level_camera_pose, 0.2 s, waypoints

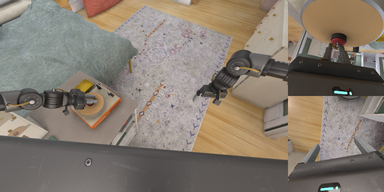R 364 618 337, 1 100 1, -100 1 8, 110. L -283 647 355, 59 71 40, -56 0 83, 24. Base. Camera 754, 2 86 51, 100 -2 0
R591655334501600501400501508110 L429662339559571540444500583024 B500500500

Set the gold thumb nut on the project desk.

L429658339559571539444500583000
